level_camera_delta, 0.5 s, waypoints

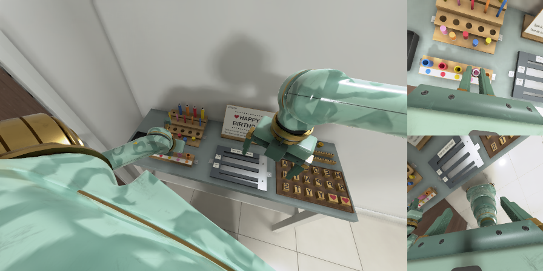R 165 358 196, 0 100 0, 81 0 -59, 110. L -117 577 392, 13 86 49, 97 0 -25, 17. Base. Camera 1488, 0 79 62, 100 0 0

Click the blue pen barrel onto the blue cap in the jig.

R500500502500500500500 L500496501499500500514 B500500500
